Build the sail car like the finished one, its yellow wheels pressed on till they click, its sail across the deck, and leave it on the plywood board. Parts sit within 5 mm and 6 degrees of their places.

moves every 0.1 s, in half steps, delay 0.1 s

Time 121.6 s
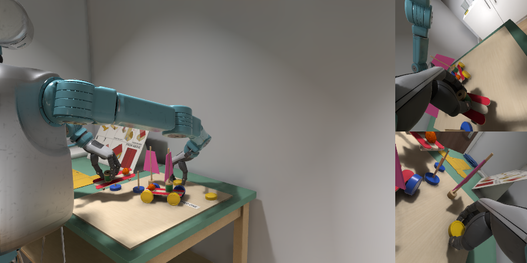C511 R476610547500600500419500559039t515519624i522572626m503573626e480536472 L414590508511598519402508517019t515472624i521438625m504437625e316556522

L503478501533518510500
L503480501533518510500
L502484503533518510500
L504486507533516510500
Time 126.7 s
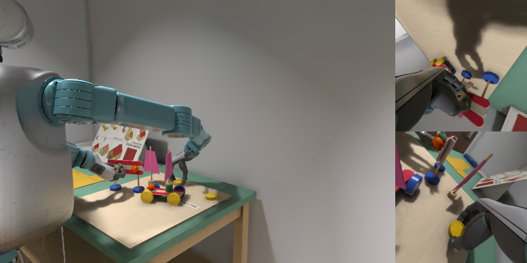C511 R476610547500600500419500559039t515518624i521572625m504573625e480536473 L418591524524520595421446530018t514471624i521440624m504436625e332547523

hold
hold
L500510500
L499522498502498499500
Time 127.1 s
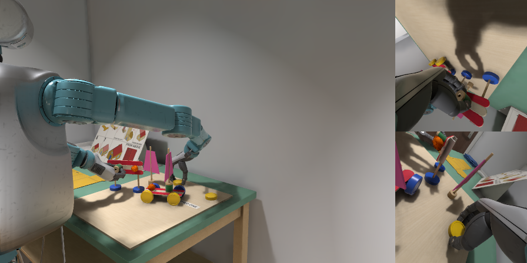C511 R476610547500600500419500559039t515518624i521572625m504573625e480536473 L418591524524520595421446531018t515471624i521439624m504436625e332547523

L499530498
L500534500
L500536500
L500536500
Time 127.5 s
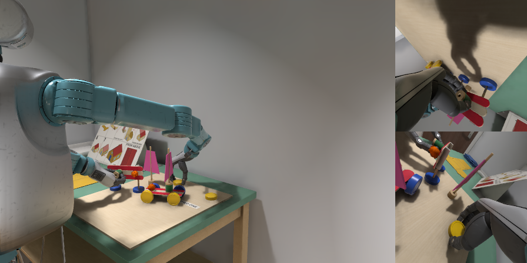C511 R476610547500600500419500559039t515518624i521572625m504573625e480536473 L418597523523519596421446529018t515471623i521439624m504436625e332550521

L500532500
L500530500
Rt500518497i499489498 L500522500e494522490
L502514499e490522492
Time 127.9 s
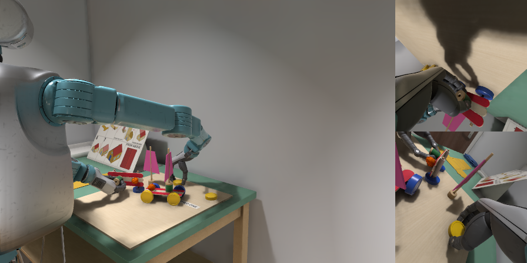C511 R476610547500600500419500559039t515518624i521572625m504573625e480536473 L418604523523519596421446529018t515471623i521439624m504436625e332554519

L500506500e492514495
hold
hold
hold
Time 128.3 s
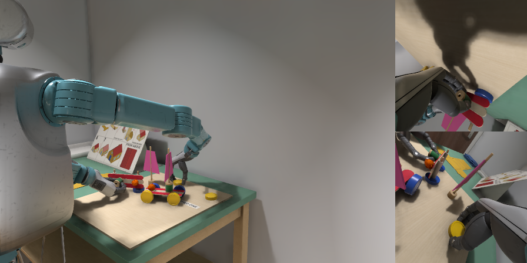C511 R476610547500600500419500559039t515518624i521572625m504573625e480536473 L418605523523519595421446530018t515471623i521439624m504436625e331557518

Li499506499
R500494500
R499478498
R496456498
R491436496
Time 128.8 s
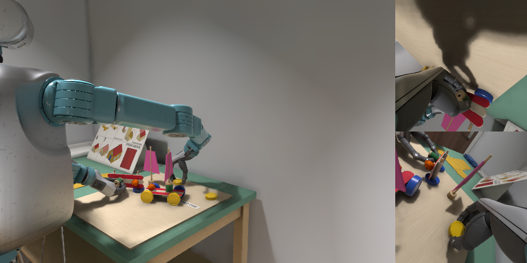C511 R476609547500600500419500559039t515518624i521572625m504573625e481535472 L418605523523519595421446530018t515471623i521439625m504436625e331557518

R487418494e527448476
R483406492e526440474
R480398491e523442473 L500502500
R480396491e518448476
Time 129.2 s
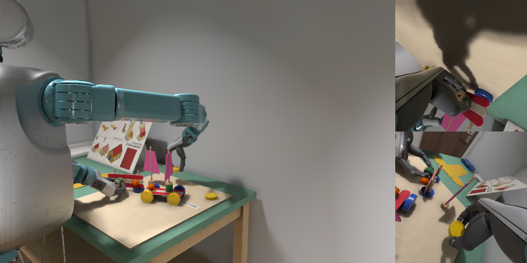C511 R474593546501600500419500559039t515518624i521572625m504573625e487525467 L418605523523519596421446530018t515471623i521439625m504436625e331557518

R475398487e515450476
R465402482e514452470
R445422473
R425448465
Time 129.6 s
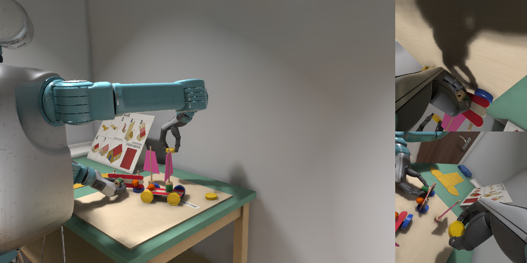C511 R468572543501600500419500559039t515518624i521572625m504573625e490514461 L418605523523519596421446530018t515471623i521439625m504436625e331557518

R412480459
R411510457
R418540460e504500491
R429564467
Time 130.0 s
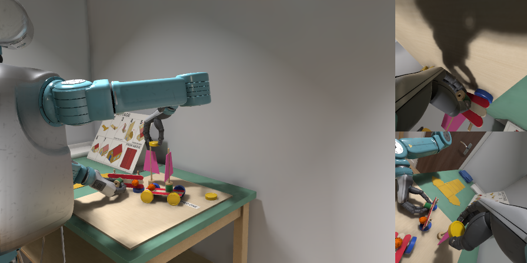C511 R451566535501600500419501559039t515518624i521572625m504573625e493511455 L418605523523519596421446530018t515471623i521439625m504436625e331557518

R448576474
R465578482 L500500500
R476564489
R484544494t502518496
